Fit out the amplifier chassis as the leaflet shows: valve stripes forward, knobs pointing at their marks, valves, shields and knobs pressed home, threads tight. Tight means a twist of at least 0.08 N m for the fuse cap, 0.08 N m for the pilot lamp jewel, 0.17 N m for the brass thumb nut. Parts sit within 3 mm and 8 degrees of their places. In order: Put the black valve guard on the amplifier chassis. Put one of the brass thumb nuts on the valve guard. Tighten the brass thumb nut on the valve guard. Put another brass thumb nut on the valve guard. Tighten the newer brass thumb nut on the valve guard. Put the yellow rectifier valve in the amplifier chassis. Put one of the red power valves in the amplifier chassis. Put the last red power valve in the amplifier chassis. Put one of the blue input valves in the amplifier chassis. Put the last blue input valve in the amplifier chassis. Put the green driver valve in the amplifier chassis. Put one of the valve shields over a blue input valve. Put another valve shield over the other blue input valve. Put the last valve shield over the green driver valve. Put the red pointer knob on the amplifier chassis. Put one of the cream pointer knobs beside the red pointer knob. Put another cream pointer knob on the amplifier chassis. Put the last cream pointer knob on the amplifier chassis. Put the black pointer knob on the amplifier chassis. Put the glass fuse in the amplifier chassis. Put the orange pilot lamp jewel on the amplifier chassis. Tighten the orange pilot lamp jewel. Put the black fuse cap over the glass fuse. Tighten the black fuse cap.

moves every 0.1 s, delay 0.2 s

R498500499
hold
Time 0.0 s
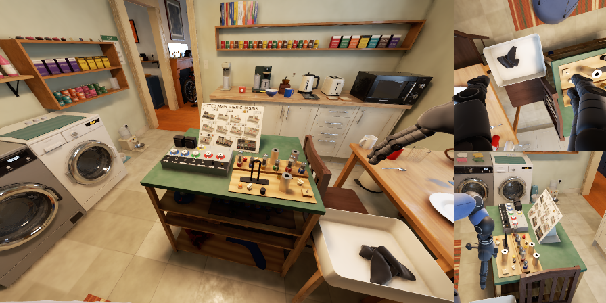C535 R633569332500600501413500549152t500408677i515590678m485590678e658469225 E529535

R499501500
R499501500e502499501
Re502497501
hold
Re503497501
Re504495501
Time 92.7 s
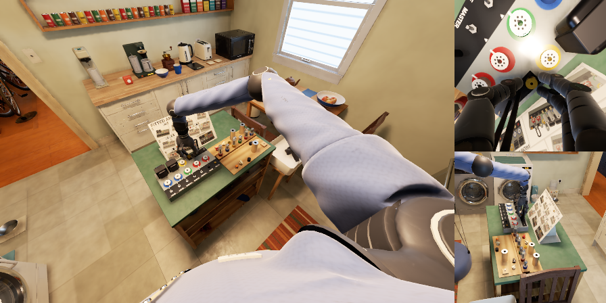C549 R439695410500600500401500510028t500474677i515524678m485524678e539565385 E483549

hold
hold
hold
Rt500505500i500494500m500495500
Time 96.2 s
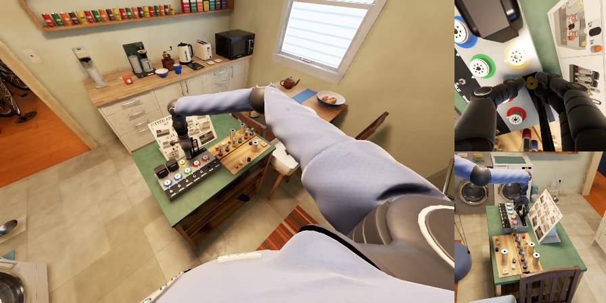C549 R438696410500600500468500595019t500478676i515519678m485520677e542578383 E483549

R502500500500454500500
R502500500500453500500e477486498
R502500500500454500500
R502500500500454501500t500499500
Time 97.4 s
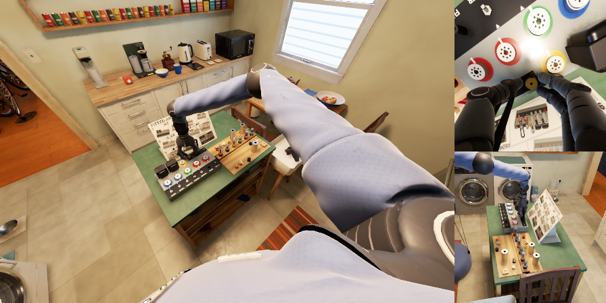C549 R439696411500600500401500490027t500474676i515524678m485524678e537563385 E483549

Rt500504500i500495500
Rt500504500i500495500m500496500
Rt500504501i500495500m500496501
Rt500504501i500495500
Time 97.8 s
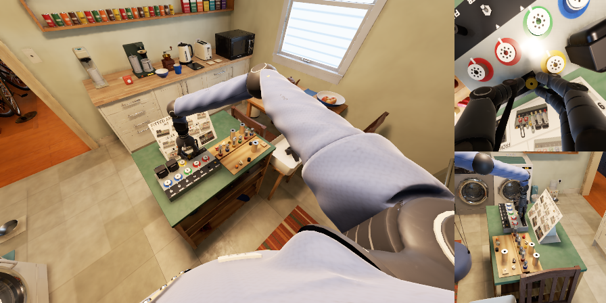C549 R438696411500600500401500490020t500478676i515520678m485520678e537563385 E483549

Rt500499500i500499500m500495500
Rt500504498i500497499m500498499
Rt500509496i500493497m500494497
Rt500514495i500489496m500491496
R502500499500511500500t500511496i500492497m500493497
R501500498500530500500
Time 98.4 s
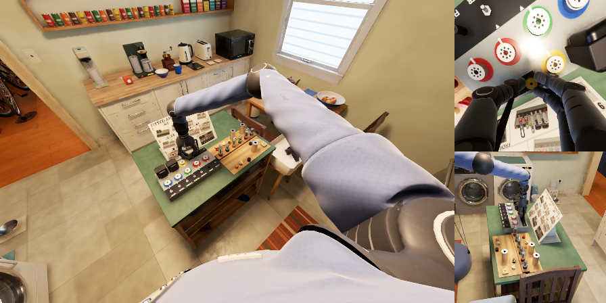C549 R438696411500600500401500490013t500481677i515516678m485517678e537563385 E483549

R501500498500545500500e490523496
R501500498500549500500t500511495i500491496m500492497
R500500498500550500500t500513495i500490496m500491497
R500500498500551500500t500514494i500489495m500490496e487524495
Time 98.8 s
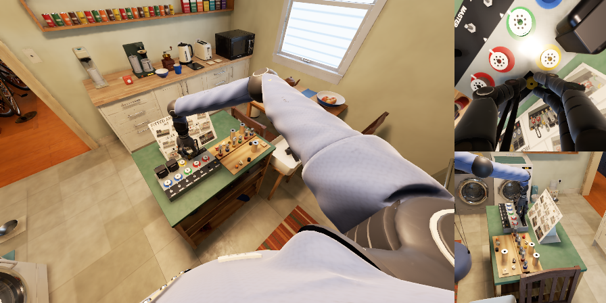C549 R439696410499600500404499527012t500482676i515516678m485516678e540567385 E483549

R500500498500551500500i500489496
R500500498500550500500
R500500499500540500500
R501500499500520500500
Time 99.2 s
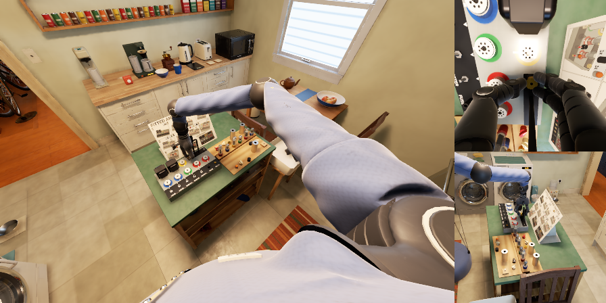C549 R438696410499600500446499584011t500482676i515515678m485516677e542575384 E483549

hold
R501499499500500500500t500512495i500491496m500492497e480499498
hold
hold
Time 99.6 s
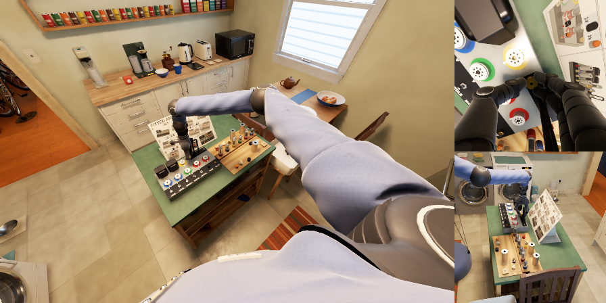C549 R438696410499600500480499598011t500482676i515515678m485516677e543580383 E483549

Rt500514495i500490497m500491497
Rt500507497i500495498m500495498
R501500499500499500500t500499500i500499500m500499500
Rt500498500i500501500m500501500
R501500499500499500500t500498500i500503500m500503500
R502499498500489500500t500497500i500504500m500504500
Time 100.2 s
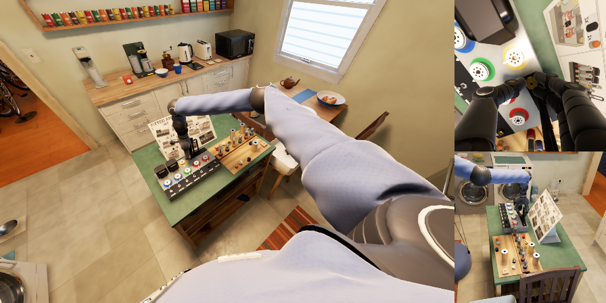C549 R438696410500600500479500598013t500481676i515516678m485516678e542579383 E483549

R503498499500473500500t500495500i500507500m500506500
R503498499500461500500m500506500
R503499500500455501500e479486500
R502500500500454501500i500502500m500502500
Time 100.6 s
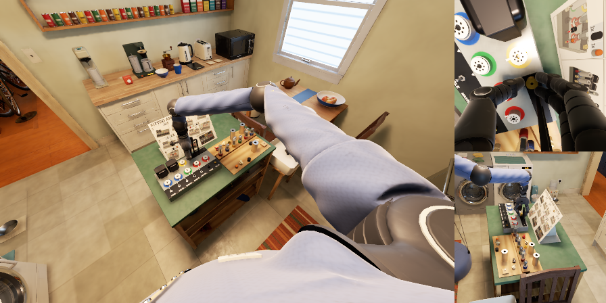C549 R438695410500600500462500592021t500477677i515520678m485520678e542577384 E483549

R502499501501454500500
R502500500501454500500e477487498
R502500500500453500500
R502501500500460500500
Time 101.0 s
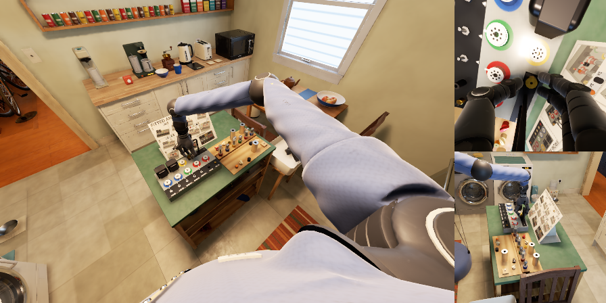C549 R438695410500600500413499550027t500474677i515524678m485524678e540570385 E483549

R502503499500472500500
R502503499500484500500
hold
hold
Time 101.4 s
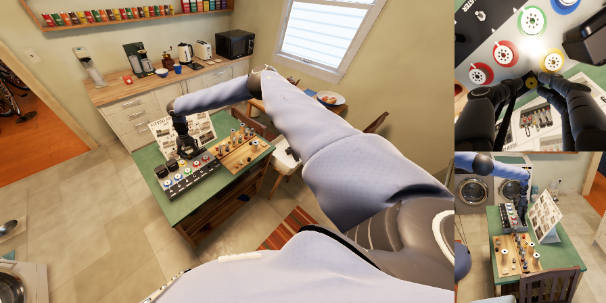C549 R438696411500600501400500496028t500474677i515524678m485524678e538564385 E483549

hold
Rt500505500i500495500m500495500
hold
Rt500505500i500495500
Rt500505500i500494500m500495500
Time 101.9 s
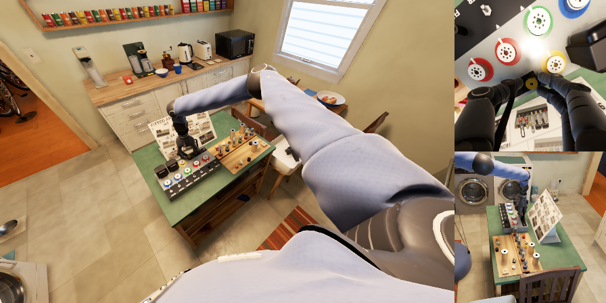C549 R439696410500600500401500490026t500475677i515523678m485524678e538563385 E483549

Rt500505500i500495500m500495500
Rt500500499i500494500m500495500
Rt500504499i500497499m500498499
Rt500509496i500494497m500494497
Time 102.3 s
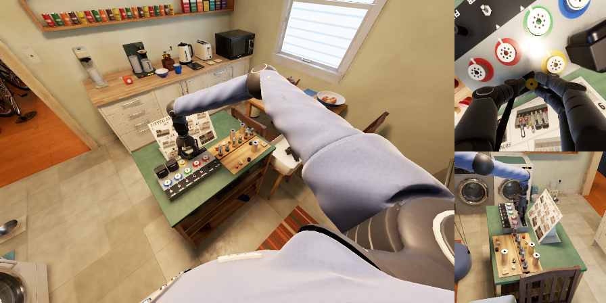C549 R439696410500600500400500490014t500480677i515517679m485518679e538563385 E483549

Rt500515494i500491495m500491496
Rt500515494i500490496m500490496
R501500499500510500500e484508496
R501499498500530500500m500490496
R501500498500545500500e489522496
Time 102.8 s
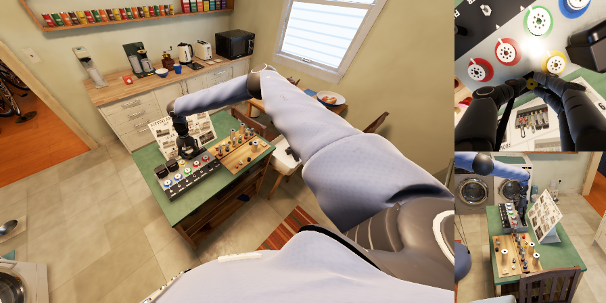C549 R439696410500600500400500490011t500482676i515515678m485517678e538563385 E483549

R501500498500550500500
R501500498500550500500
R500500498500551500500e487523495
R500500499500551500500
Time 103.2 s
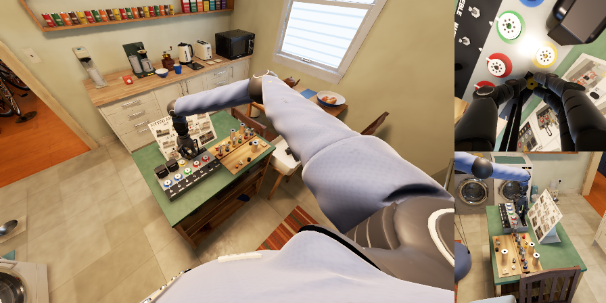C549 R439696410500600500410500544011t500482676i515515678m485517677e540569385 E483549

R500499499500551500500
R501500499500539500500
R501500499500520500500
hold
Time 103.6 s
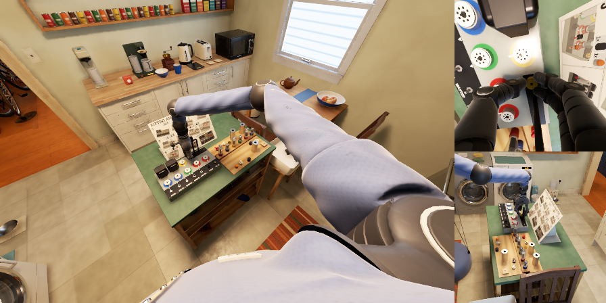C549 R438696410500600500463500593011t500482676i515515678m485517677e542577384 E483549

hold
hold
hold
R502499499
hold
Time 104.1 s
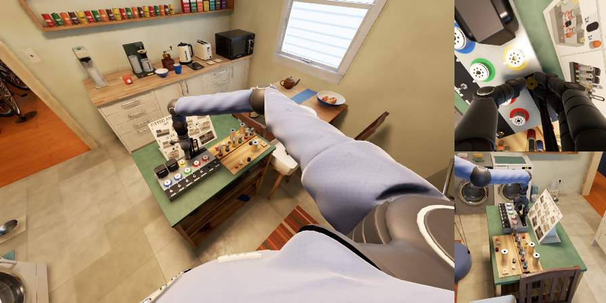C549 R438696410500600500480500598011t500482676i515515678m485517677e543580383 E483549

R501499499
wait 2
R501499499500499500500t500507497i500495498m500495498
Rt500499500i500499500m500499500
R502499499500499500500t500498500i500501500m500501500
R502499499500496500500t500498500i500503500m500503500
R502498499500482500500t500497500i500504500m500504500e482493498
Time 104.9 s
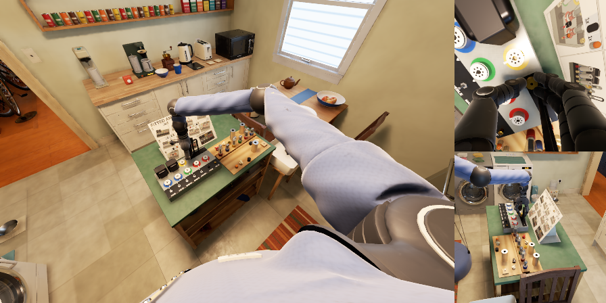C549 R438696410500600500479500598013t500481676i515516678m485517678e542579383 E483549

R502497499500466500500t500495500i500507500m500506500
R502498500501457500500
R503500500500455501500m500502500e479487500
R503500500500454501500m500501500
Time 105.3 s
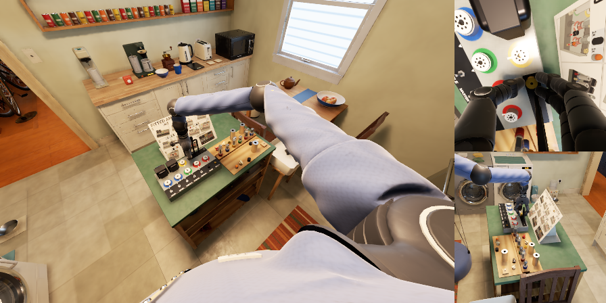C549 R438695410500600500455500589021t500477677i515520678m485522678e542576384 E483549

R502499501500454500500
R502500499500453500500
R501500500500455500500e476487497
R502502500500466500500
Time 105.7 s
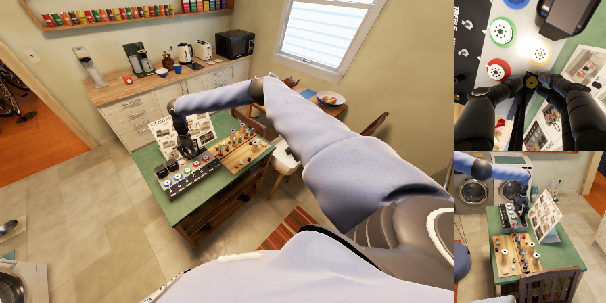C549 R438695410500600500409500542027t500475677i515524678m485524678e540569385 E483549

R501502500500478500500
R502503499500489500500
hold
hold
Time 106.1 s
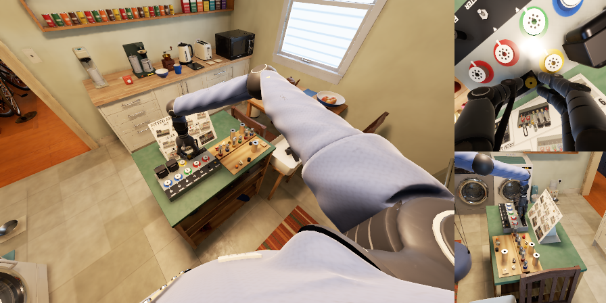C549 R438695411500600500400500496027t500475677i515524678m485524678e538563385 E483549

Rt500504500i500495500m500496500
Rt500505500
Rt500505500i500494500m500495500
Rt500505500i500494500m500495500
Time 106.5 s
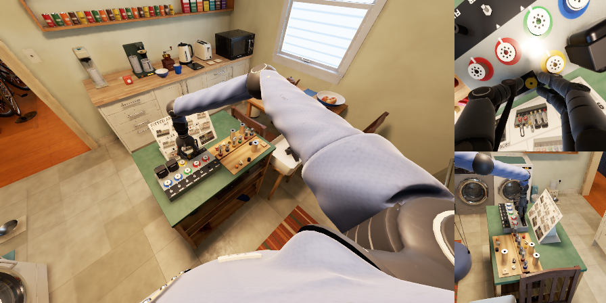C549 R438696411500600500401500489023t500477677i515522678m485523678e537563385 E483549

Rt500499500i500494500m500495500
Rt500499500i500499500m500495500
Rt500502499i500498499m500499500
Rt500509498i500495498m500497499
Rt500513495i500491496m500494497
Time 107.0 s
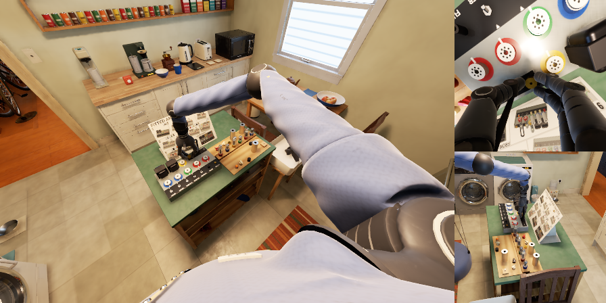C549 R438696411500600500401500489016t500478677i515517679m485517678e537563385 E483549

Rt500512496i500491497m500493497
R502501499500504501500m500493497
R501500498500521500500
R501500498500539500500e489520496
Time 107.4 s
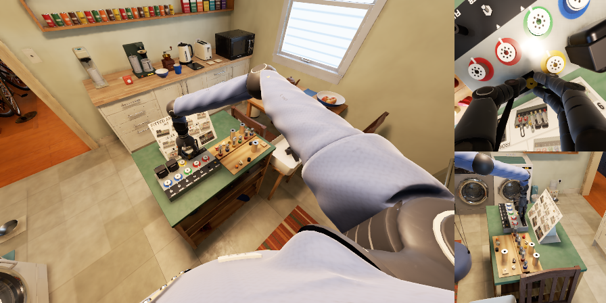C549 R438696411500600500401500490012t500481676i515515678m485516678e537563385 E483549

R501501498500548500500t500511496m500492497
R501501498500550500500t500512495i500491497m500491497
R501501498500551500500t500514494i500490496m500490496e488523495
R500501498500551500500i500489496
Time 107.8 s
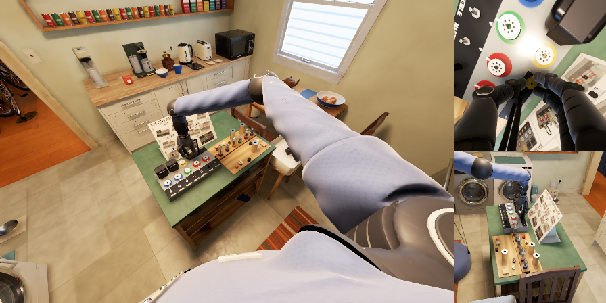C549 R438696410499600500410499544012t500482676i515515678m485516678e540569385 E483549

R500500498500551500500
R500500498500547500500
R501501498500530500500e482512496
hold
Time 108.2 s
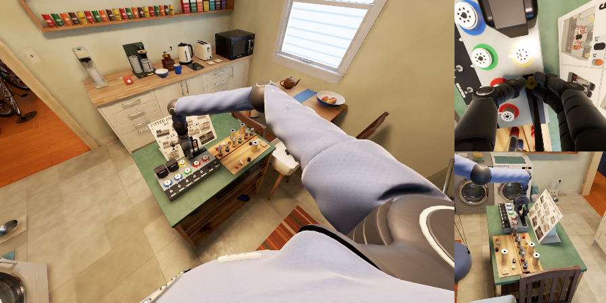C549 R438696410499600500463499593011t500482676i515514678m485516678e542577384 E483549

R501500499
Rt500509497i500493498m500493498
Rt500508497i500494498m500494498
Rt500503499i500498499m500498499
R501500499500499500500t500499500i500501500m500501500
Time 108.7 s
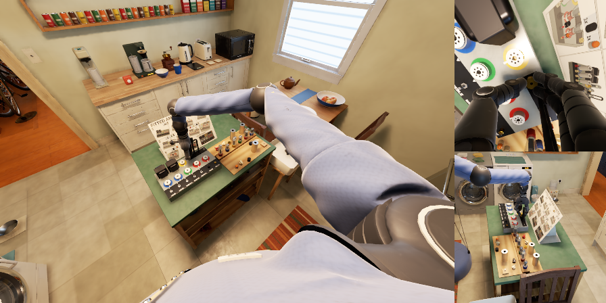C549 R438696410499600500480499598011t500482676i515515678m485517678e542579383 E483549

Rt500498500i500502500m500502500
R502500499500496500500t500497500i500503500m500503500
R503500499500482500500t500496500i500504500m500504500
R503499499500466500500t500495500i500509500m500506500
R503498499500457500500t500497500i500507500m500504500
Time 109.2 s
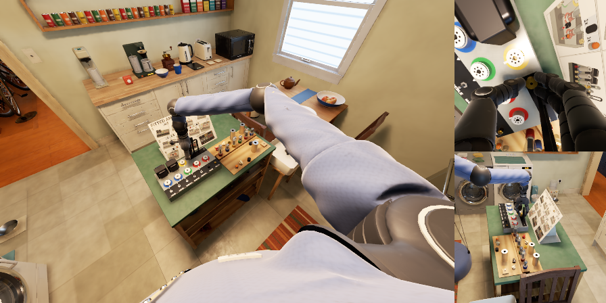C549 R438696410500600500477499597016t500479677i515517678m485519678e542579383 E483549

R502499500500454500500i500504500e478485499
R502500500500454501500
R502499501500454501500
R503500500500454500500e476487498
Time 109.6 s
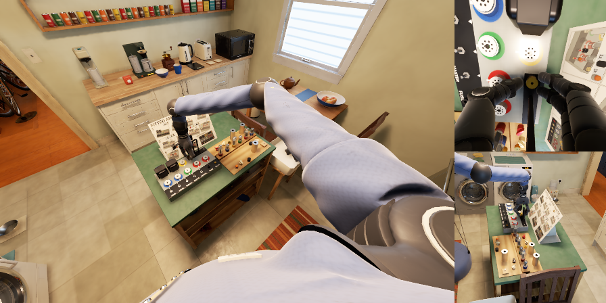C549 R438695410500600500428500570027t500475677i515524678m485524678e541573384 E483549

R502500500501456500500
R501501500501465500500
R502503499500478500500
R501503499500489500500t500499500
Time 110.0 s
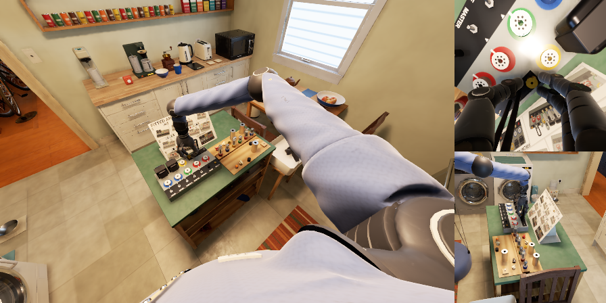C549 R438695410500600500401500510027t500475677i515524678m485524678e539565385 E483549

R502502499
hold
hold
Rt500504500i500495500m500496500
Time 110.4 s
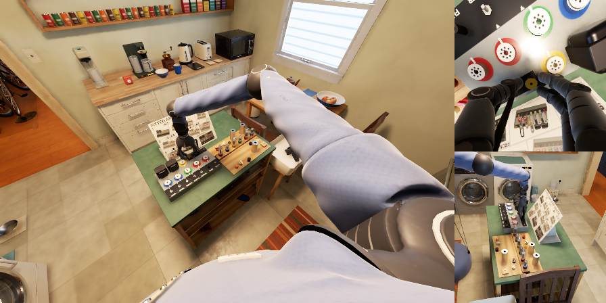C549 R438696410500600501401500489028t500474677i515524678m485524678e538564385 E483549

Rt500505500i500494500m500495500
Rt500505500i500494500
Rt500505500i500494500m500495500
Rt500505500i500494500m500495500
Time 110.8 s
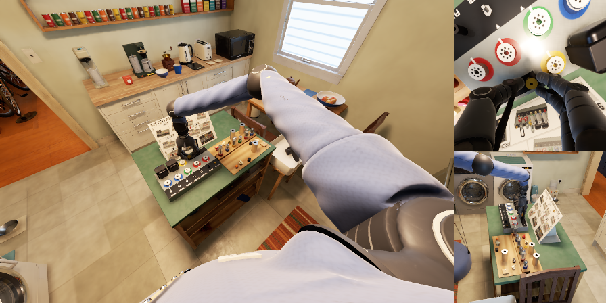C549 R438696410500600501401500489022t500477677i515521678m485521678e538564385 E483549

Rt500499500i500494500m500499500
Rt500505498i500496498m500497498
Rt500511495i500493496m500492496
R502501499500504500500m500492497
R502500499500521500500m500493498
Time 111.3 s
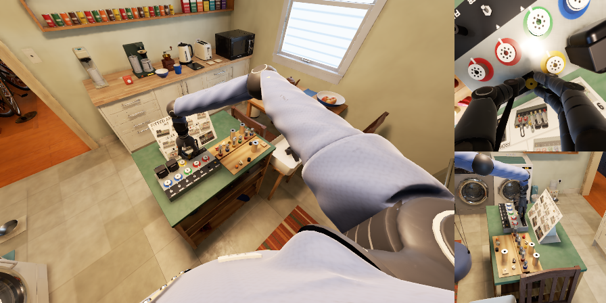C549 R438696410500600501401500489015t500479677i515515679m485518678e538564385 E483549

R501500498500539500500e488521496
R501500498500548500500t500511496i500493497m500492497
R501500498500550500500t500512496i500492497m500490497e489523495
R501500498500551500500t500513495i500491497
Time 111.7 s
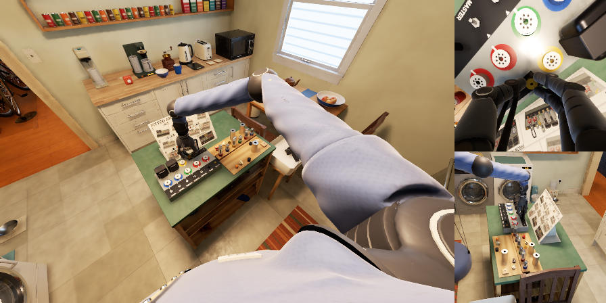C549 R439696410500600501402500518013t500481676i515515678m485518678e539567385 E483549

R501500499500550500500t500513495m500489496e486521495
R501500499500551500500
R501500499500547500500
R501500499500530500500
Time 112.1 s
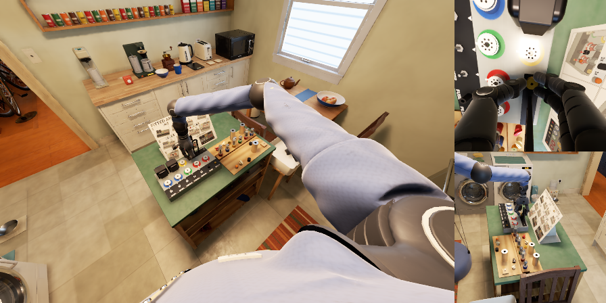C549 R438696410500600500439500579012t500482676i515515678m485517678e542575384 E483549

R501500499500511500500
hold
hold
R502500499t500510496i500493497m500492497
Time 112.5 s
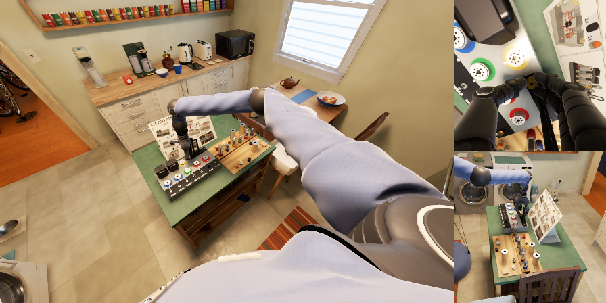C549 R438696410500600500480500598012t500482676i515515678m485517678e542580383 E483549

R502500499500499500500t500503499i500498499m500497499
Rt500499500i500501500m500501500
R502500499500496500500t500498500i500502500m500502500
R502499499500481501500t500497500i500503500m500503500e483494499
R503498499500466501500t500496500i500504500m500504500
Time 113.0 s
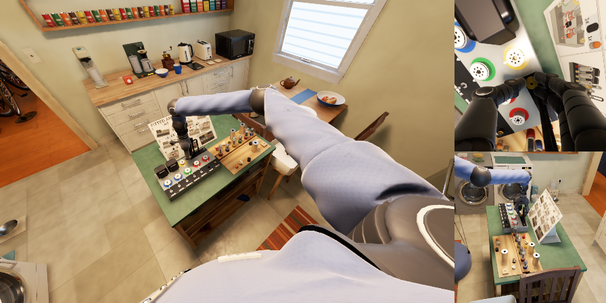C549 R438696410500600500478500598014t500480676i515516678m485518678e542580383 E483549

R503498500500457500500t500496500i500507500m500505500
R502499500500455500500t500497500e477485499
R501500500500454500500t500498500
R502499500501453500500i500501500
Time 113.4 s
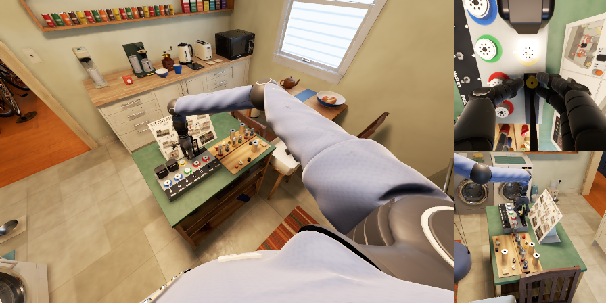C549 R438695410500600500435500576024t500476676i515522678m485523678e542575384 E483549

R502500500500454501500
R502500500500456501500e479488498
R502502500500466500500
R501502499500477500500
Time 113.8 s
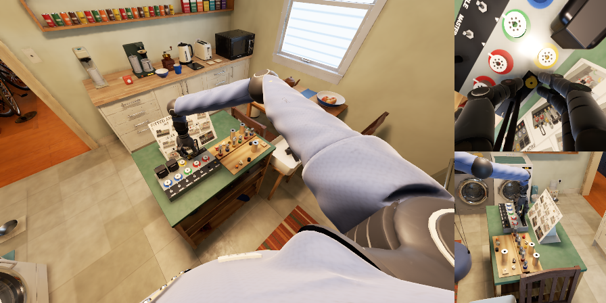C549 R439695411499600500402499519027t500475676i515524678m485524678e540568385 E483549

R501503499500489500500
hold
hold
hold
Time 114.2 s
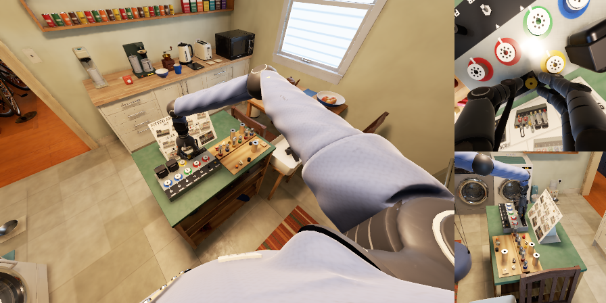C549 R438696411500600500401500489027t500475676i515524678m485524678e538564385 E483549

hold
hold
hold
R502501498
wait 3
Rt500505500i500495500m500495500
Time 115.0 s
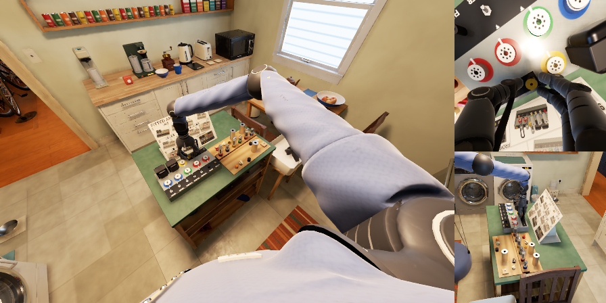C549 R439696410500600500401500490027t500475676i515524678m485524678e538564385 E483549

hold
Ri500495500
Rt500505500i500495500m500495500
Rt500499500i500495500
Rt500499500i500495500m500501500
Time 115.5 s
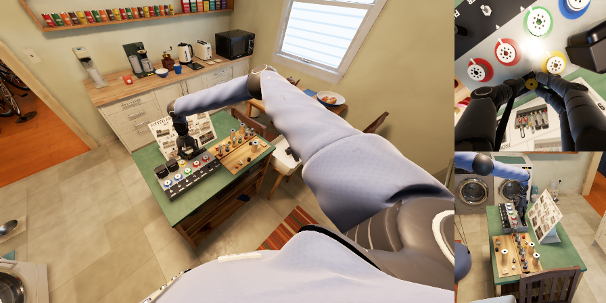C549 R439696410500600500401500490018t500479677i515519678m485520678e538564385 E483549

Rt500502500i500499500m500499500
Rt500508498i500496498m500495498
Rt500512496i500493497m500491497
hold
R501500499500511500500m500491497
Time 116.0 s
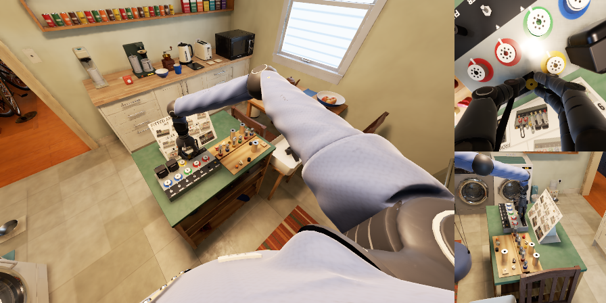C549 R439696410500600500401500490014t500481677i515516678m485519678e538564385 E483549

R501500499500531500500t500510496
R501500498500545500500t500511496i500493497m500491497e489523496
R501500498500550500500t500513495i500492497m500490497
R501500499500550500500t500514495i500491497m500488496
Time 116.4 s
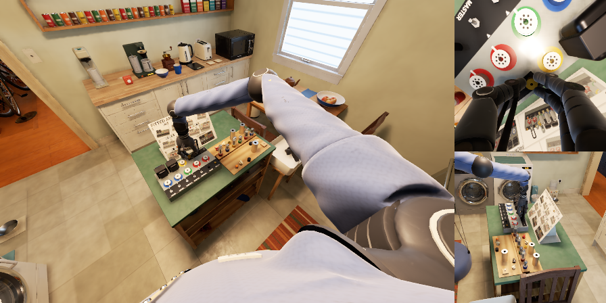C549 R439696410500600500402500518013t500481676i515515678m485518678e539567385 E483549

R501500499500551500500e486522495
R501500499500551500500t500514494
R500500499500550500500i500491496
R501500499500539500500
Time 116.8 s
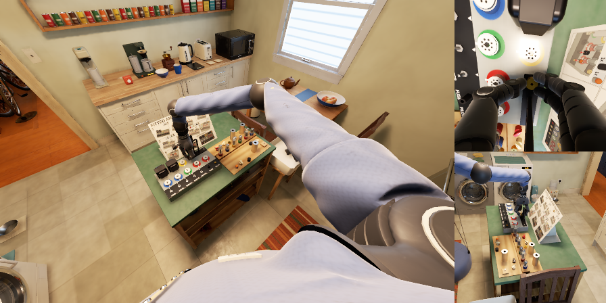C549 R438696410499600500439499579012t500482677i515514678m485518678e542575384 E483549

R502500499500520500500
R502500499
hold
hold
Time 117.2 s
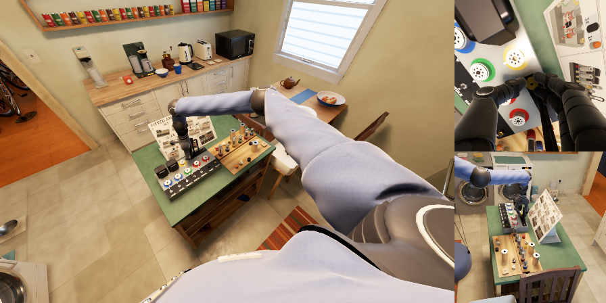C549 R438696410499600500479500598012t500482676i515514677m485518678e543581383 E483549

Rt500507497i500496498m500494498
Rt500499500i500499500m500499500
R502500499500498500500t500498500i500501500m500501500
R502500499500495500500t500498500i500503500m500503500
R503498499500481500500t500497500i500504500m500504500e480492499
R503497500500466500500t500495500i500507500m500506500
R502497500500457500500i500507500m500504500
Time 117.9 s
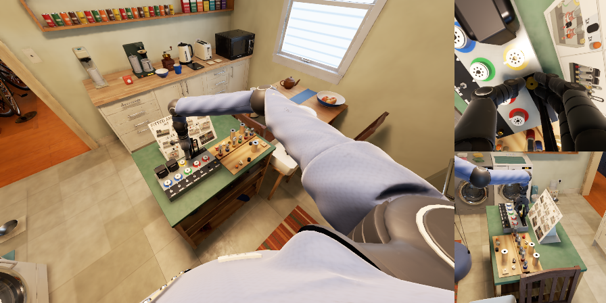C549 R438696410499600500477500597016t500479677i515516678m485519678e543581383 E483549

R502500500500454500500i500505500e478487499
R502500500500453501500
R502500500500454500500
R502500500501454500500e477487498
